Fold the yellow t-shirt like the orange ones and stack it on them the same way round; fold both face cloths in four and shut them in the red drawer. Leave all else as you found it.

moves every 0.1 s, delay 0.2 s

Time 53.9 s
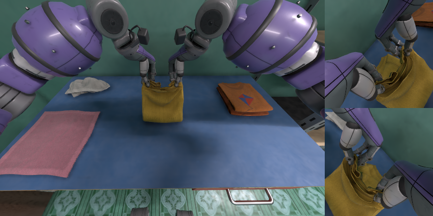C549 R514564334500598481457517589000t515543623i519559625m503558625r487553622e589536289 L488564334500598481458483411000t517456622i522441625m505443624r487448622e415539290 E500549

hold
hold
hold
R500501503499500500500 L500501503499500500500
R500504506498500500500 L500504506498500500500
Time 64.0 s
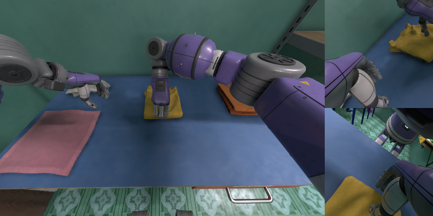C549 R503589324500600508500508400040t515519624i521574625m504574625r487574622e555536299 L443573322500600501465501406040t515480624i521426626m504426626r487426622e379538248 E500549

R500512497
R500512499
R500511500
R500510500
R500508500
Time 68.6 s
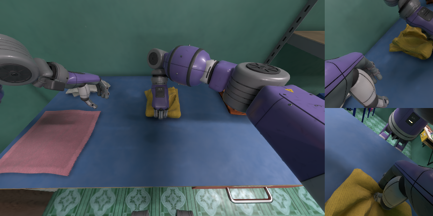C549 R502598325500600508500508400000t516545621i519560625m504557624r488554622e552541299 L443573322500600501465501406040t515480624i521426626m504426626r487426622e379538248 E500549

Ri501474488
hold
hold
R500497501
R500494501
R500489501
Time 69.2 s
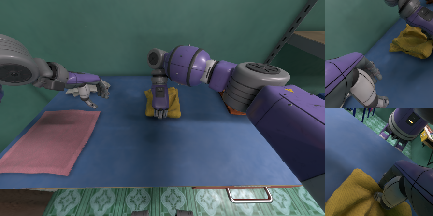C549 R502597326500600508500508400000t517546621i520560625m503556624r488553622e552541299 L443573322500600501465501406040t515480624i521426626m504426626r487426622e379538248 E500549

R501485501499500500500
R501482502e499487501
R500480502e498482502
R500478503499500500500e499480500
R501478503e497484501
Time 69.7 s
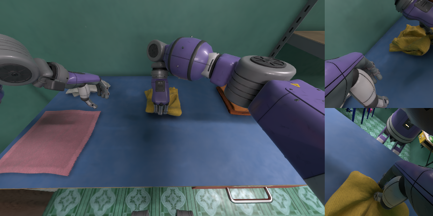C549 R503589326500600508500508400000t517546621i520560625m503556624r488553622e552535299 L443574322500600501465501406040t515480624i521426626m504426626r487426622e379538248 E500549

R501479503498500500500e496487500
R501479503e496486500
R502479504e495483501
R502480504499500500500e495485500
R502481504498500500500
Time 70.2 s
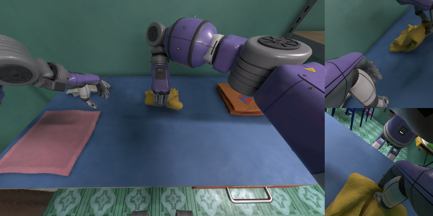C549 R503577328500600505500505400000t517546621i520560625m503556624r488553622e550527300 L443574322500600500465500406040t515480624i521426626m504426626r487426622e380538248 E500549

R501484504
R501488503
R501491502
hold
hold
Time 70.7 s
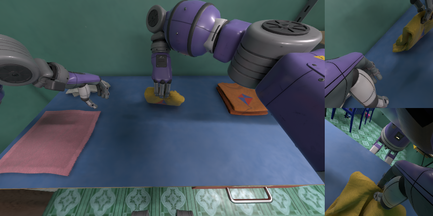C549 R504570330500600504500504400000t517546621i520560625m503556624r488553622e548523299 L443574322500600501465501406040t515480624i521426626m504426626r487426622e379538248 E500549

hold
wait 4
R501495500501501500500
R501490500502502500500e504487499
R502483501504502500500e508482497
R503479501506503501500e512481497
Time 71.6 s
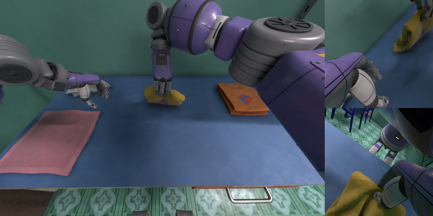C549 R504568330500600505499505400000t517546621i520560625m503556624r488553622e548521299 L443574322500600501465500406040t515480624i521426626m504426626r487426622e379538248 E500549

R505476500507504501500e517482496
R506473500508505501500e517481496
R507474499506507501500e517484495
R509473500503511502500e515485496
R511474500502513503500e518487495
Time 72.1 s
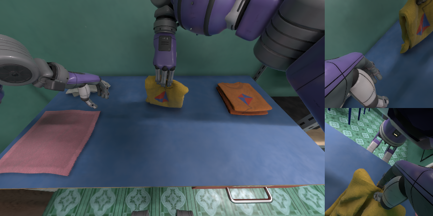C549 R507554330500598518489518402000t517546621i520560625m503556624r488553622e556511297 L443573322500600500465500406040t515480624i521426626m504426626r487426622e380538248 E500549

R511476500502514503500e519488494
R511481499501514503500
R511485500501513503500
R511489501500513502500
R511491501499514502500
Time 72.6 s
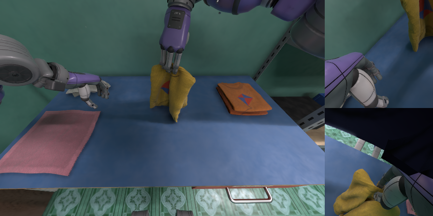C549 R513543331500598521464519409000t517546621i520560625m503556624r488553622e566506294 L443574322500600501465501406040t515480624i521426626m504426626r487426622e379538248 E500549

R510493501499514503500
R510494501500514503500
R509494501500514503500
R509494502499514503500
R510495502499514503500
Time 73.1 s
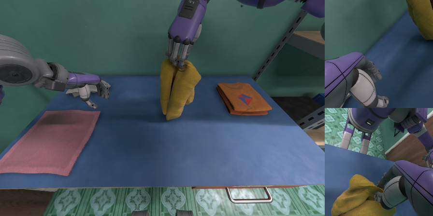C549 R518540331500598520443516420000t517546621i520560625m503555624r488553622e575505291 L443574322500600501465501406040t515480624i521426626m504426626r487426622e379538248 E500549

R509496502500514503500
R509496502500513503500
R510496503499514503500
R510496503499514502500
R509497503499514502500
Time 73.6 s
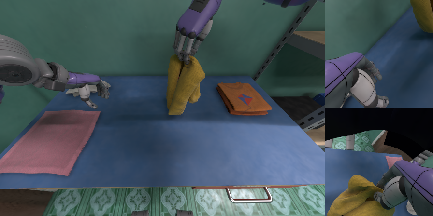C549 R523538332500598518422511439000t517546621i520560625m503555624r488553622e584506287 L443574322500600501465501406040t515480624i521426626m504426626r487426622e379538248 E500549

R510497503500514503500e514498492
R510498503500513503500e515498490
R510498503500513503500
R511498503499514503500
R512498503499514503500
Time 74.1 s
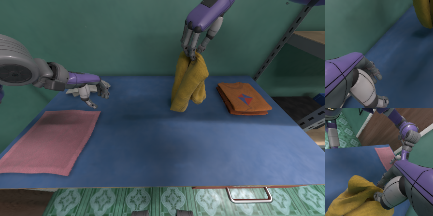C549 R528536334500598518410508458000t517546621i520560625m503555624r488553622e591506283 L443574322500600501465501406040t515480624i521426626m504426626r487426622e379538248 E500549

R512498503500514503500
R512499503500514502500
R512499504500514502500
R512499504500514503500
R513499504500514503500e513500488
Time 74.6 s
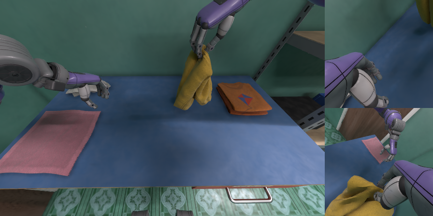C549 R534536335500599517402503483000t517546621i520560625m503555624r488553622e598507278 L443574322500600501465501406040t515480624i521426626m504426626r487426622e379538248 E500549

R514499504500514502500e512497487
R514498504500514502500
R514499505500514502500
R514499505501513503500i500473488
R514499505501514503500
